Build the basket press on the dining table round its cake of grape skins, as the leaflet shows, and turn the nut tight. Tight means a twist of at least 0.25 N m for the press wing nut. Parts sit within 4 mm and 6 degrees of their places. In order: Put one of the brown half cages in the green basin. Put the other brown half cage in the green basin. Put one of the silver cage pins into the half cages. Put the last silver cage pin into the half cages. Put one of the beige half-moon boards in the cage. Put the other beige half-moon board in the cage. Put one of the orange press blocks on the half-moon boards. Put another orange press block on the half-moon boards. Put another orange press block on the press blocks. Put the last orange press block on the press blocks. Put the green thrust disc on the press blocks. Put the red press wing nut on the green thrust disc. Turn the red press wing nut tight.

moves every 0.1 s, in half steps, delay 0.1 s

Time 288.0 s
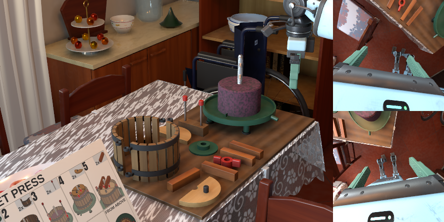C525 R629622706499600500527500596110e671604760 L590638600500600500527500596110e648601552

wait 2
R500502500e500498502 L500502500e500496498
Re501494506 Le500492496
Re501488508 Le498486496
Re501486508 Le499484494
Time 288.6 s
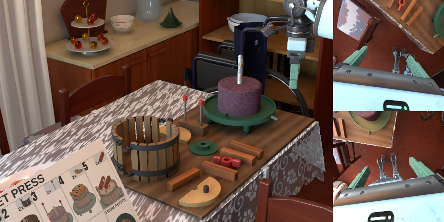C525 R629622706499600500526500596110e671603760 L591638600500600500527500596110e648601552

Re501484510 Le499480494
Re501482512 Le499476494
R500502500e503478512 L498502500e499474494
Re503478512 Le499474494
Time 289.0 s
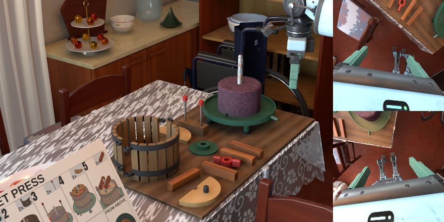C525 R629622706499600500526500596110e671600762 L590638600500600500527500596110e648596551

Re501478512 Le499472494
Re501476510 Le499470494
Re503474510 Le499470494
Re503474510 Le496470496
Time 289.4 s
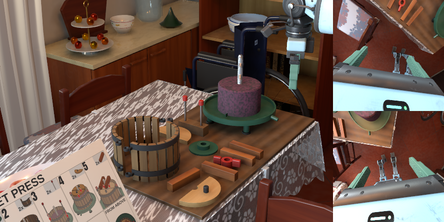C525 R629622706499600500526500596110e671595765 L590639600501600500527500596110e648590549

Re503474510 Le496470496
Re503474508 L500500500e498470498
R500500500e503478506 Le498472498
Re502482504 Le498478498
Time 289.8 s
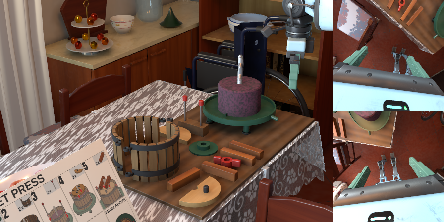C525 R629622706499600500526500596110e672589766 L590639600501600500526500596110e648583548

R502498500e502484504 L500498500e498482498
Re502488502 Le500486500
hold
hold
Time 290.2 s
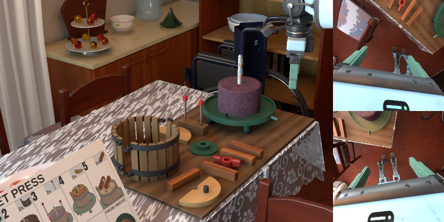C525 R629622706499600500526500596110e673586767 L590638600501600500527500596110e647579548

hold
R500496500
hold
hold
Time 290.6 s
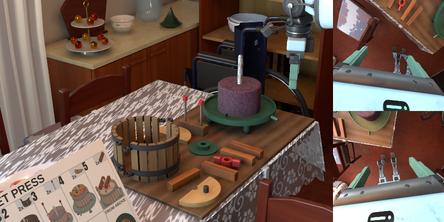C525 R629622706499600500527500596110e673586767 L590638600501600500527500596110e647579548

B500501499
B502504492
B506508482
B510514470
B513519459
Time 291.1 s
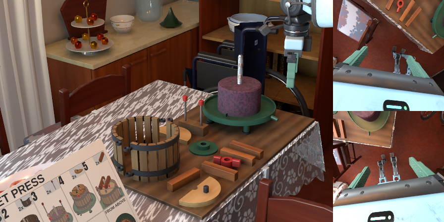C525 R630621707499600500529500596110e674585767 L588638602500600500529500596110e643579549

B516524449
B519527441
B521530434
B523533427
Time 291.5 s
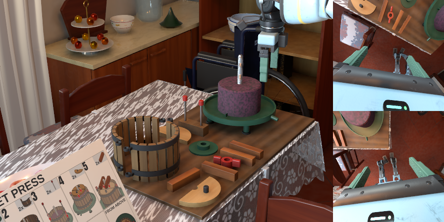C525 R629621713499600500542500591110e682585766 L573638615500600500542500591110e620579554

B525535424
B525535424
B525534424
B524533425
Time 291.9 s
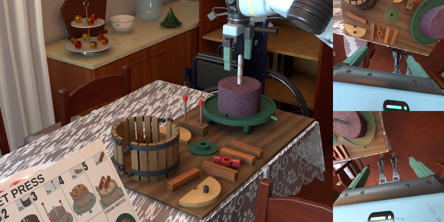C525 R629622721499600500561500579110e693585762 L553638639500600500562500579110e586579569

B523532429
B521530435
B519527442
B515522451
